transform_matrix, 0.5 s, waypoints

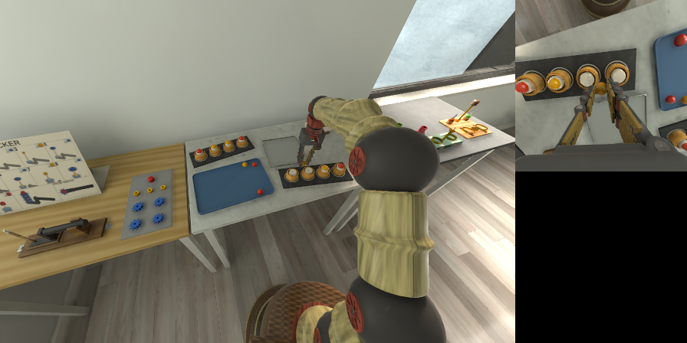R 660 56 109, 0 1 -100, -20 98 1, 25. Base. Camera 54 202 725, 64 8 -77, 13 -99 0
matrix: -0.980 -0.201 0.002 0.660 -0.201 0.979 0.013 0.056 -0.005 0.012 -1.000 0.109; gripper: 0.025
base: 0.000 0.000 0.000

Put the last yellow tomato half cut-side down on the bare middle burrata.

matrix: -0.981 -0.196 0.003 0.665 -0.196 0.981 0.004 0.016 -0.003 0.004 -1.000 0.093; gripper: 0.023
base: -0.001 0.000 0.000
